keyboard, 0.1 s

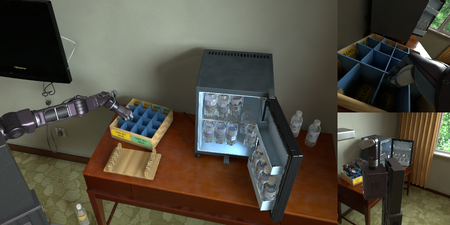R -272 1333 1489, 24 93 29, 86 -6 -51, 0, tips 12 33 104, 19 43 106, 5 44 105, -9 36 47, -18 35 43. Base. Camera 1425, -2 66 75, 100 3 0

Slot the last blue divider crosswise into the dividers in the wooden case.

> thumb -1 -7 2 index 1 5 1 middle 0 3 1
